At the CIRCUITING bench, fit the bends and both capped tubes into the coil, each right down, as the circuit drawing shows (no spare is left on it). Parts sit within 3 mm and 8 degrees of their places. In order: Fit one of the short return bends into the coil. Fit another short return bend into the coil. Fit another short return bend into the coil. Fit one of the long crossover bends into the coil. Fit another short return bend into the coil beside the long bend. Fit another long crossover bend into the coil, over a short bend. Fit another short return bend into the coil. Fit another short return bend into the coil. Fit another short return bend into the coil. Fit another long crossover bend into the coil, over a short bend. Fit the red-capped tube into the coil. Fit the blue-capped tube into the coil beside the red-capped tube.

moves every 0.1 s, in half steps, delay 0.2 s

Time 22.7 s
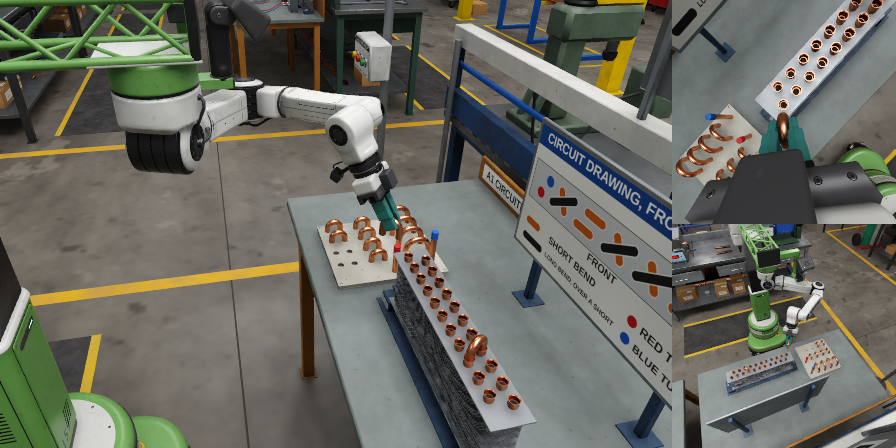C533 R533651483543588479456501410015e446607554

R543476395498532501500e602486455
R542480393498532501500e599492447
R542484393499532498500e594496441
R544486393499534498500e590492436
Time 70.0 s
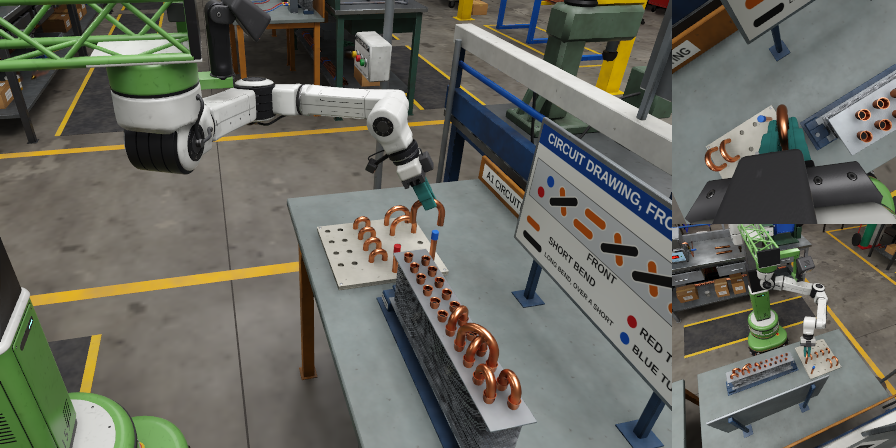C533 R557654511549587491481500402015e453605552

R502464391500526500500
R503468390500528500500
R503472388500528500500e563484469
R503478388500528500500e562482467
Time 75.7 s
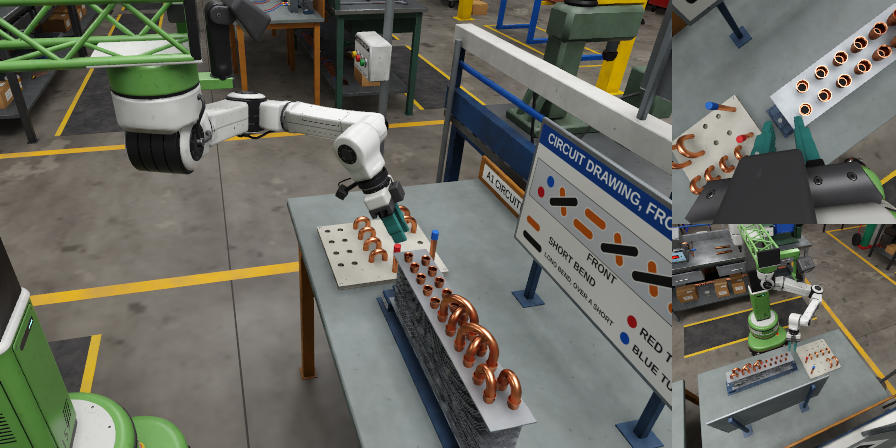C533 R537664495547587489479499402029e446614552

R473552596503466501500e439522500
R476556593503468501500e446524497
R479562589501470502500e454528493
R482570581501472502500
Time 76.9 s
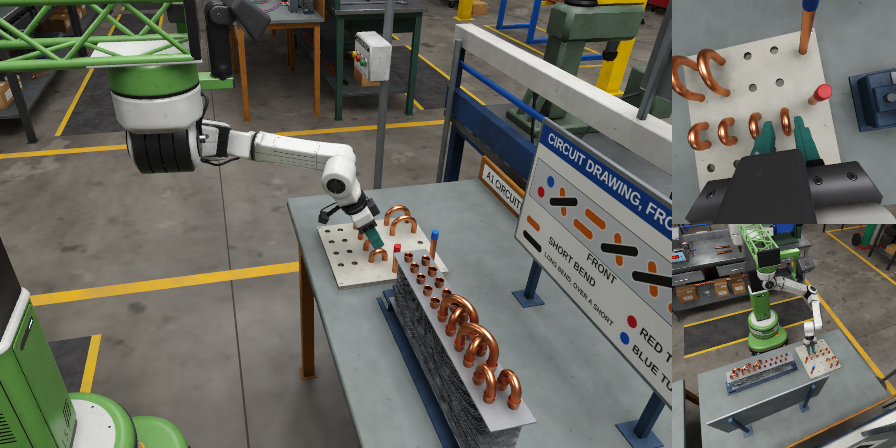C533 R529697535546588510522500402029e423631549

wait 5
R499500498
hold
hold
R500498500
R500500500
R504512500
R507526501500498500500e509508496
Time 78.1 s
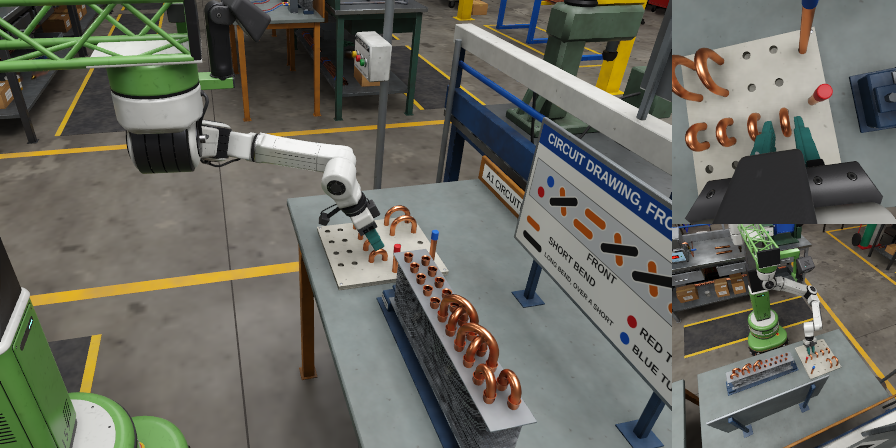C533 R529698535546588510522500402029e423631549

R509534501
R510536502
R507530501
R504520500
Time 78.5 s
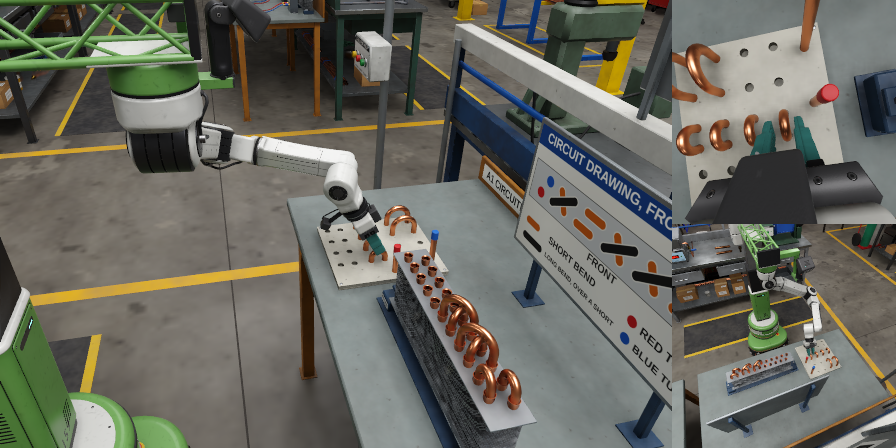C533 R531702535546588511523500403029e425633548

hold
R500502500
hold
R500500500500500500471
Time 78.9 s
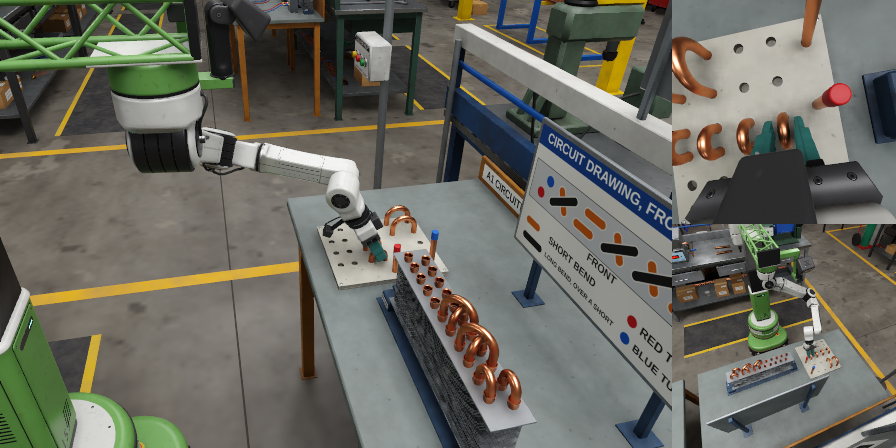C533 R532707535546588511523500403029e426636547

hold
hold
hold
hold
hold
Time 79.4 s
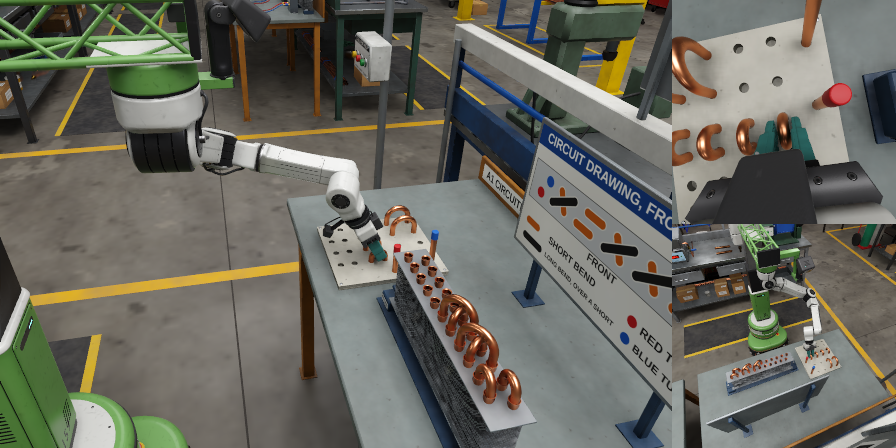C533 R532707535546588511523500403018e426636546

hold
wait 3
R500478500
R499454498
R502426495500504500500e497462519
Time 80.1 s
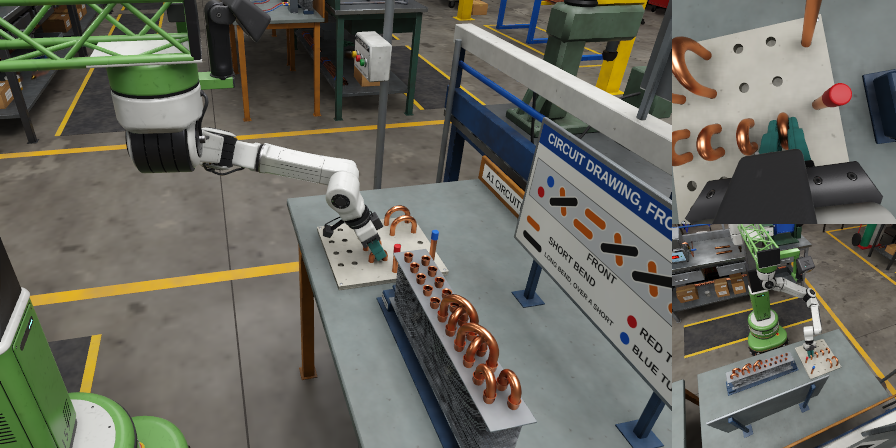C533 R532707535546588511523500403015e426636546

R503406488500508500500e501448523
R508402477500518500500e506442524
R510408467500530500500e510446519
R513418460500536500500e513452516
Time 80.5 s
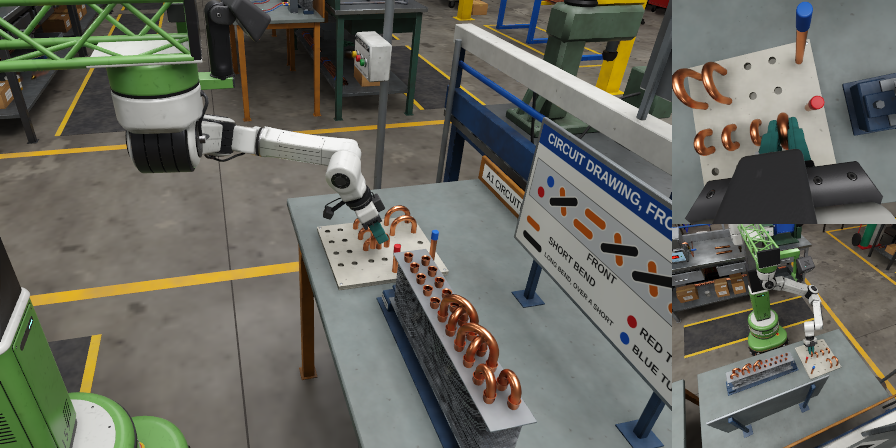C533 R532690534546588509518500402015e426628550

R515428453500538500500e518460512
R517436447499538498500e523466508
R518442445500538500500e529466507
R519446438500538500500e536472504
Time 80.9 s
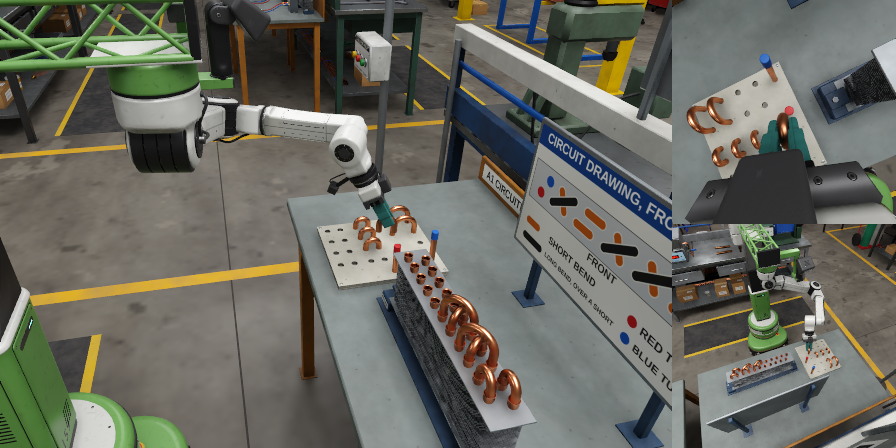C533 R535674524547588497492500400015e429618553

R520450435498538501500e541480500
R521456431498538501500e545482498
R520462429500538500500e550482496
R521466426500538500500e553488493
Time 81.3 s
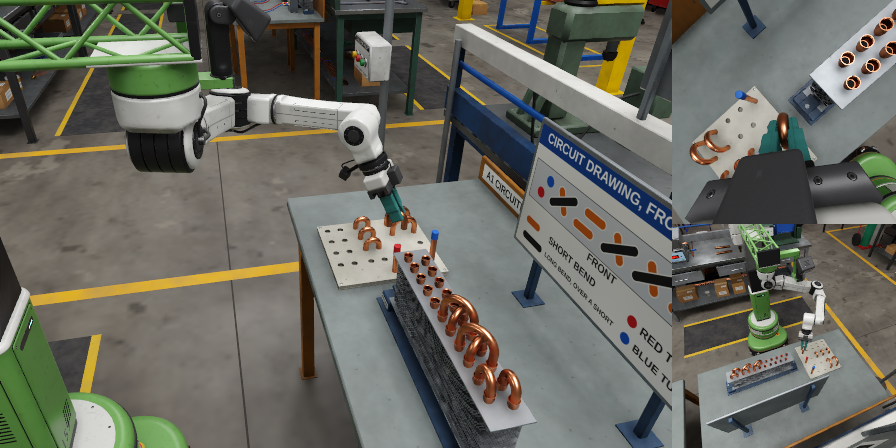C533 R539662511544588483465500406015e437612554

R521468426500538500500e556490489
R522474423499538498500e559490486
R522476423499538498500
R523480421500538500500
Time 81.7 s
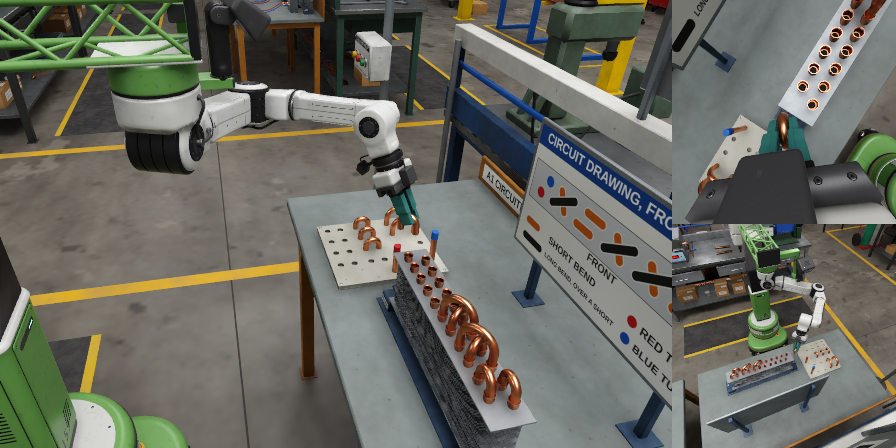C533 R544655495537588472440500420015e448609553

R523484421500538500500
R521488422498538501500
R521492422500538500500e569500464
R521496422500538500500e567496463
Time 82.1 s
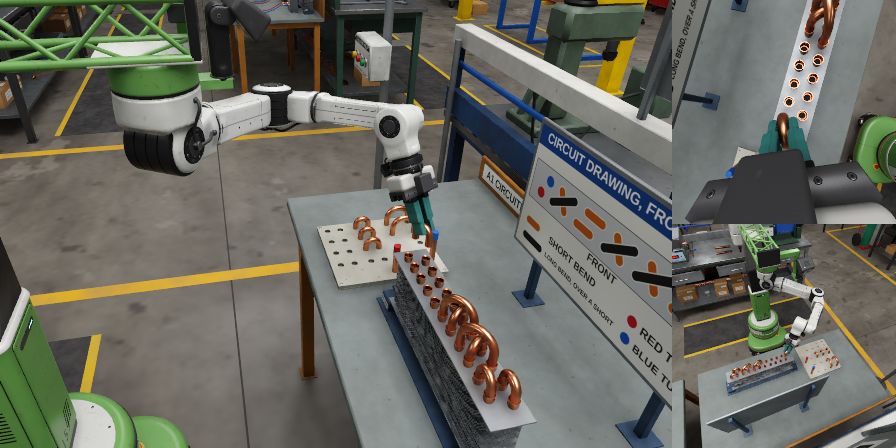C533 R548652478528588462420500441015e462608548

R522498419499536498500e567496459
R525506416499534498500
R525512411500530500500
R522522423500520500500
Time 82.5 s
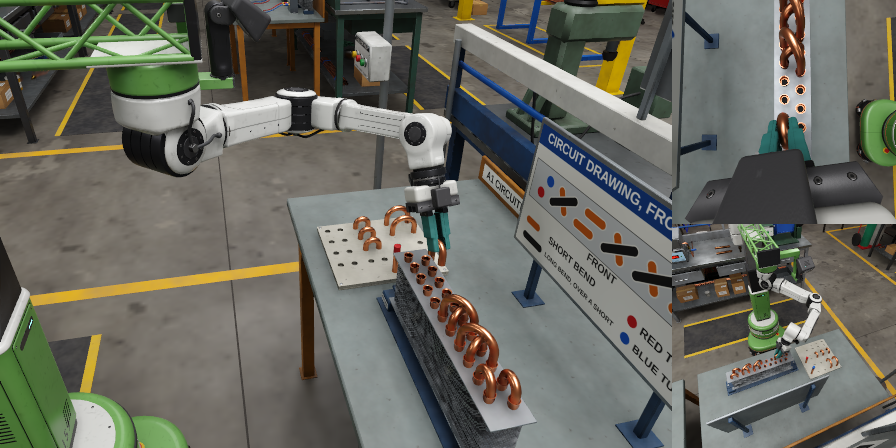C533 R553651461517588456406500465015e477608540

R518526440
R511524465500502500500
R505520485
R501512497e500500500
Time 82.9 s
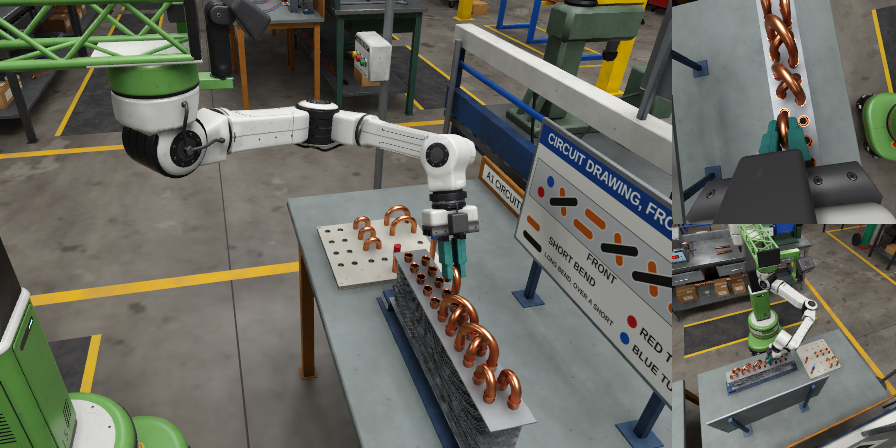C533 R558656446511588454403500477015e489611529

R500506500
R501502502
hold
hold
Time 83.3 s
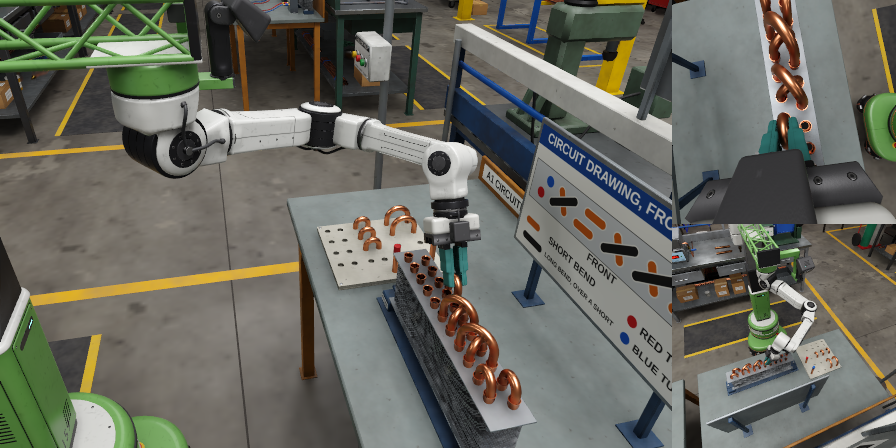C533 R558658445511588454403500477015e490611527

R498498501
R498500501
R498506501
R498514501499502503500
R498518501
R499520498500500500500
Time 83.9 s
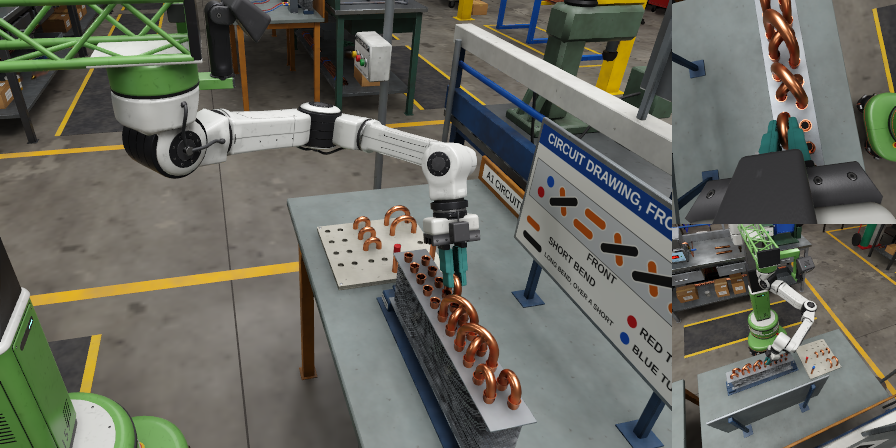C533 R558659446511588454403500477015e490612527

R499520498
R500518500
R500510500
hold
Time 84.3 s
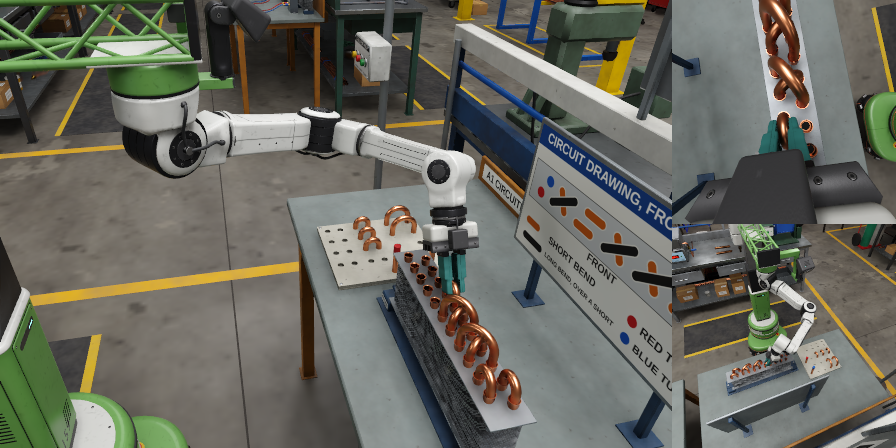C533 R558663446510588454403499477015e490615527

hold
R500506500500500500510
R500506500500500500506
hold
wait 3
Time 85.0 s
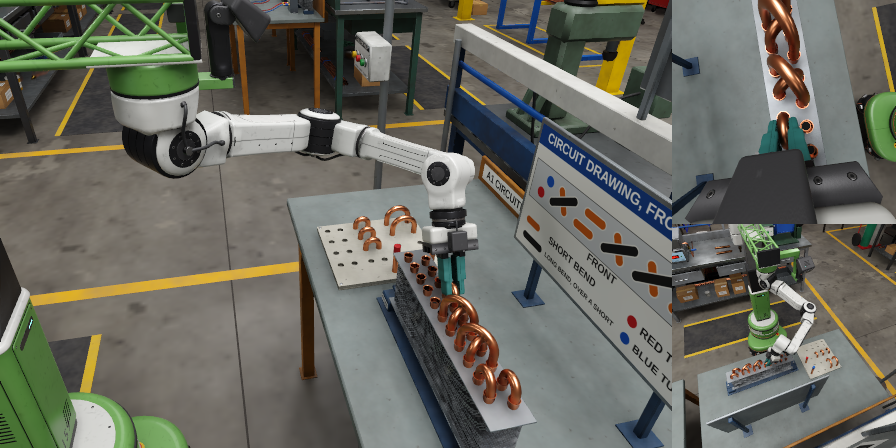C533 R558664446510588454403499477015e490615527

hold
hold
R500480500
R498458501
R496446506e503466507
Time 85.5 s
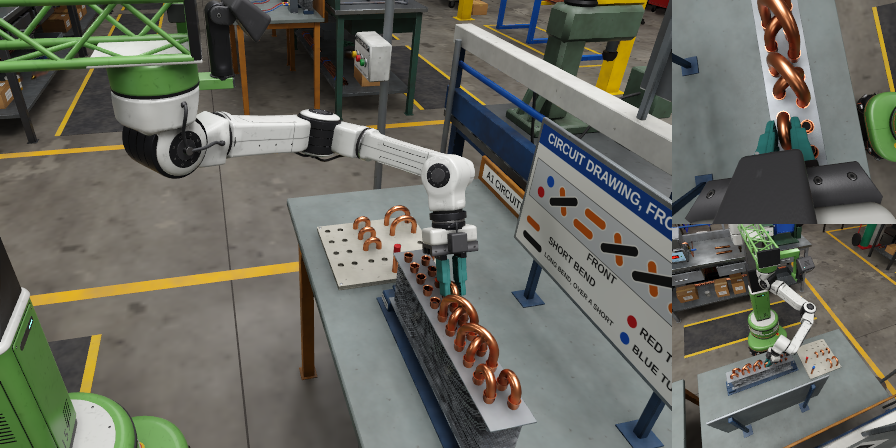C533 R558665446510588454403499477021e490616527

R493448518500500500508e494466516
R483462546500494500500e469480535
R474482572500486500500e449494548
R470500584500476500500e432502555
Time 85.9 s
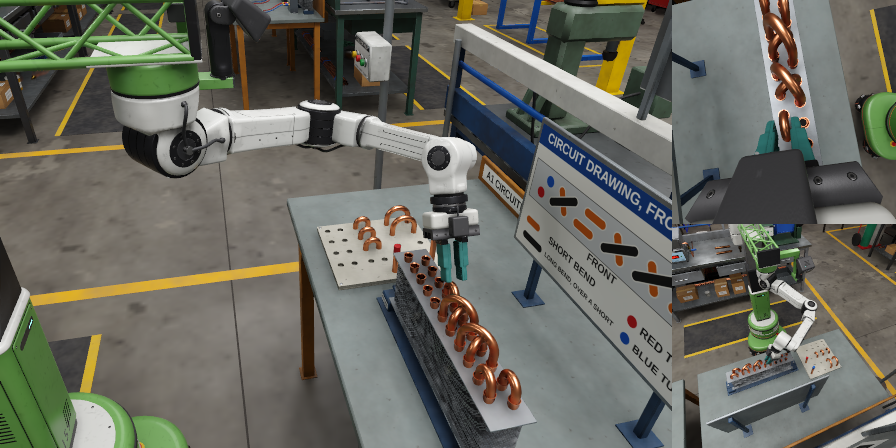C533 R557655447510588454403499477021e489610529

R472510582500468500500e427506553
R474518578500464500500e428508546
R477520575500464500500e428508541
R477522573501464502500e432506535
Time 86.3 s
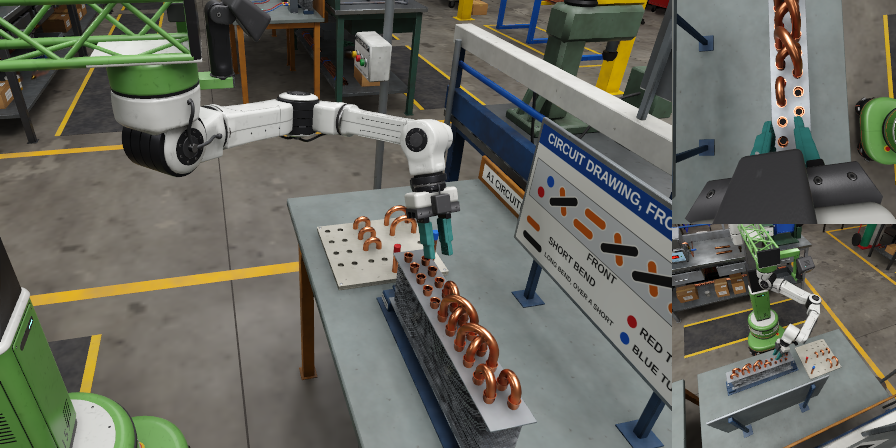C533 R551654464518588456408500462029e476610540

R477524573501462502500e433508531
R477526573500462500500e433508526
R478526572500462500500
R477528573500464500500
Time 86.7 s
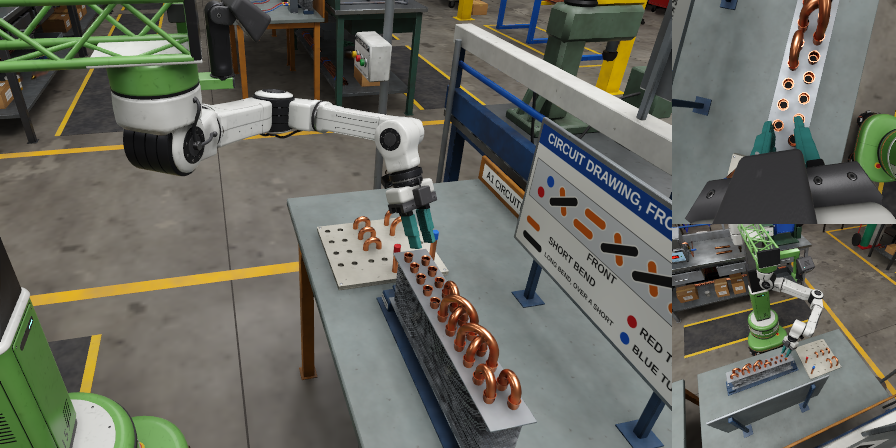C533 R546659480529588463422499438029e461611548

R478528572500464500500
R477530573500462500500e442508512
R477530573503462501500e444504511
R477530573503462501500e447508507
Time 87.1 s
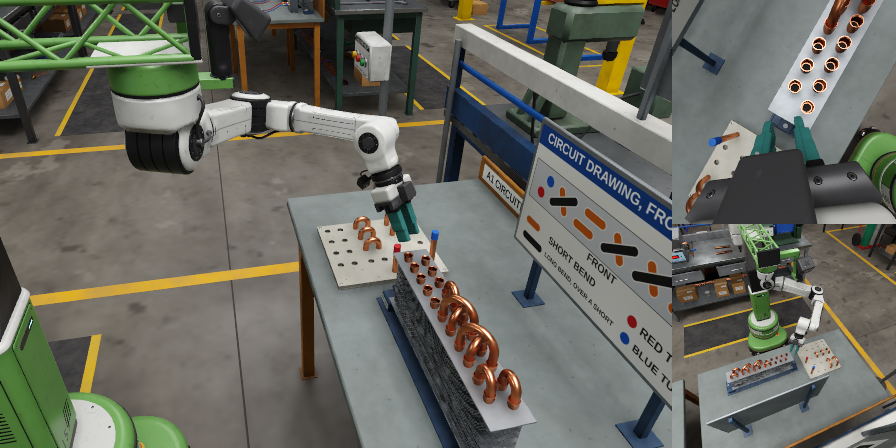C533 R542665496538588472442499419029e447614552

R478532570500464500500e450512504
R478534570500464500500e453512502
R478534570500462500500
R476536571500462500500
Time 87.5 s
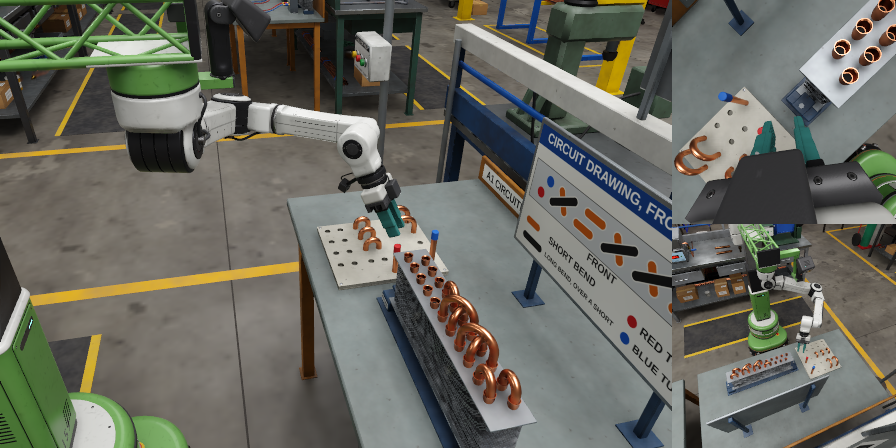C533 R537672511544588484467500406029e435616553

R476538571502462499500
R478538570503462501500
R479540568501464502500e472516495
R477546573500466500500e471518493
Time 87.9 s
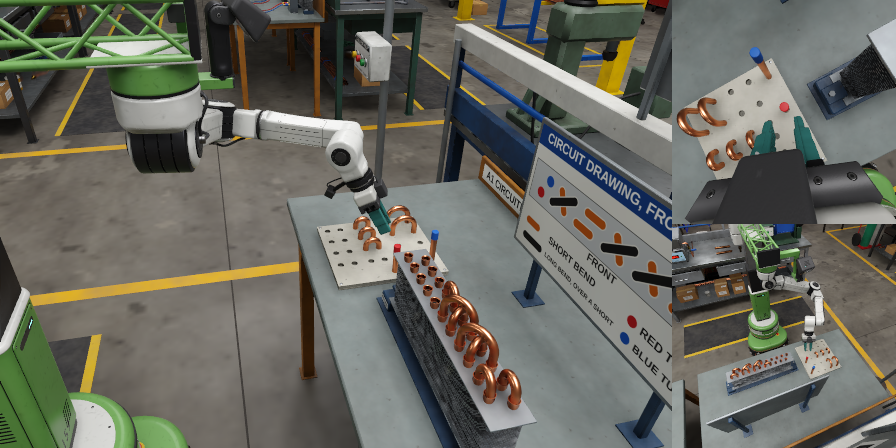C533 R532679526547588497494500400029e426621553

R475552576500470500500
R483550562500482500500
R488544544
R497532523502498499500
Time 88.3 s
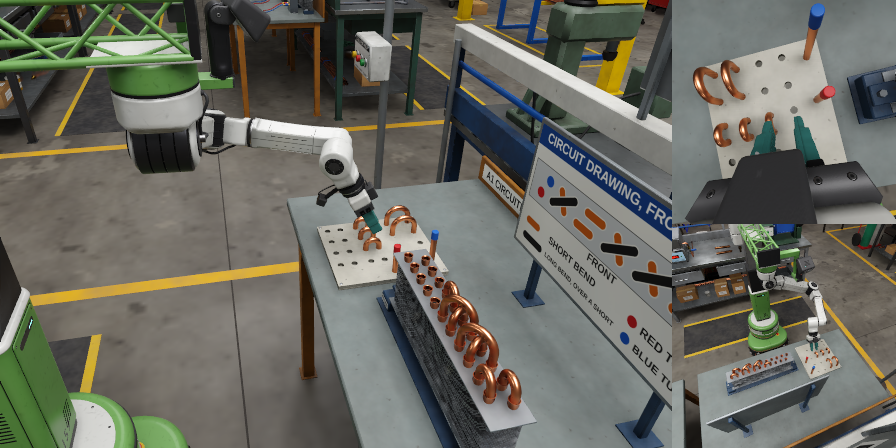C533 R527689542546588509519500402029e420625551

R500520511
R503510503
R503504501
R500502500
